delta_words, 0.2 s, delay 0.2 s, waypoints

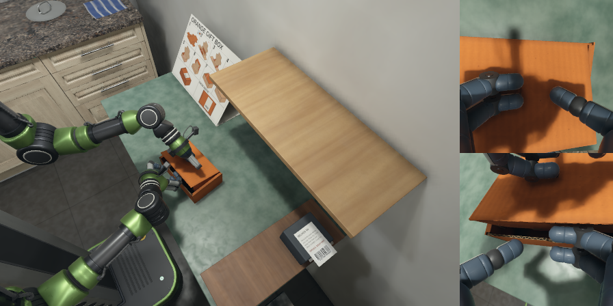R -207 836 442, 25 70 67, 78 26 -57, 25, tips 0 -22 130, 12 21 131, -12 21 130. L -120 821 474, 33 95 2, 60 -19 -77, 26, tips 0 22 130, 12 -21 131, -12 -20 130. Base. Camera 925, 1 85 53, 100 -1 0

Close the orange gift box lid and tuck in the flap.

R left 15 up 23 near 30 tipaway 0 open 1t500500500i500501501m500500499 L left 14 down 23 near 12 ccw 1 open 1t500500500i500500500m500496502 B500500500
